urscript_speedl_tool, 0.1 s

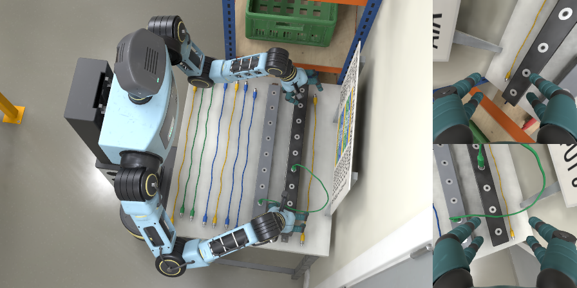R 153 1696 360, 39 86 33, 89 -25 -39, 76, tips 19 -46 131, 19 46 131, -19 46 131, -19 -46 131. L 225 1706 784, 49 87 -5, -84 45 -32, 76, tips 18 46 131, 19 -46 130, -19 -46 131, -19 46 131. Base. Camera 1849, -4 94 33, 100 4 0

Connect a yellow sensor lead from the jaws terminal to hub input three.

speedl(in_tool([-0.037, 0.085, 0.065, 0.08, -0.58, -0.35]), a=5) # right
rq_move(71) # right
set_thumb([0.000, 0.029, -0.004]) # right
set_index([0.000, -0.032, -0.002]) # right
set_middle([0.000, -0.032, -0.002]) # right
set_ring([0.000, 0.032, -0.002]) # right
speedl(in_tool([-0.047, -0.091, 0.068, -0.46, -0.03, 0.60]), a=5) # left
rq_move(74) # left
set_thumb([0.000, -0.041, 0.007]) # left
set_index([0.000, 0.042, 0.009]) # left
set_middle([0.000, 0.042, 0.009]) # left
set_ring([0.000, -0.042, 0.010]) # left
set_base([0.000, 0.000, 0.00])
